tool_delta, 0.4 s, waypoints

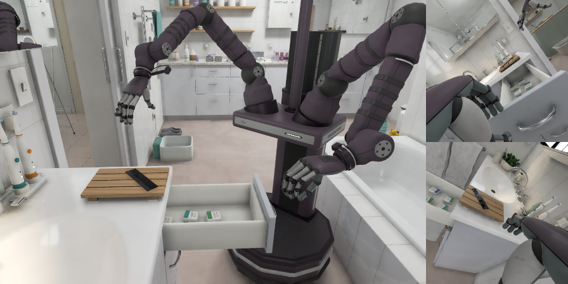R -266 310 974, 0 100 0, -27 0 -96, 114, tips 15 -48 120, 21 134 123, 4 134 123, -13 134 119, -31 134 100. L 232 432 649, -48 88 -8, 86 48 14, 36, tips 15 -16 140, 21 -67 141, 4 -67 141, -13 -68 136, -28 -70 121. Camera 564, 0 39 92, 100 0 0

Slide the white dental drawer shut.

R500500500t500499500i500500500m500501499r500500500l500500500 L495559565502502503499t500500500i500500500m500500500l500500500
